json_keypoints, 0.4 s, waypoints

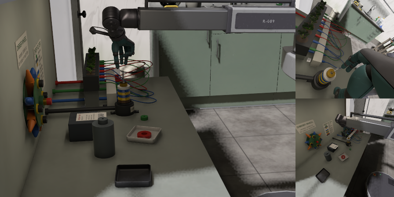R 802 -133 1035, 0 1 -100, -44 -90 -1, 49, tips 15 15 122, 23 79 123, 6 79 123, -8 31 78, -18 32 71. Camera 906 1580 1486, -12 -94 -33, -99 13 -2
{"arm": {"points": [801.7, -133.7, 1155.5, 817.4, -101.8, 1035.8, 787.1, -163.8, 1035.2], "thumb": [15.2, 15.2, 121.9], "index": [23.5, 79.2, 123.2], "middle": [5.9, 79.4, 123.3], "ring": [-8.3, 31.2, 78.1], "little": [-18.0, 32.1, 70.6]}}

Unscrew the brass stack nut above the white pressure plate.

{"arm": {"points": [790.4, -174.6, 1120.0, 811.2, -147.0, 1000.0, 769.9, -202.5, 1000.0], "thumb": [15.2, 15.1, 121.9], "index": [23.9, 78.7, 123.2], "middle": [5.8, 79.5, 123.3], "ring": [-8.5, 30.4, 77.0], "little": [-17.4, 32.3, 71.1]}}
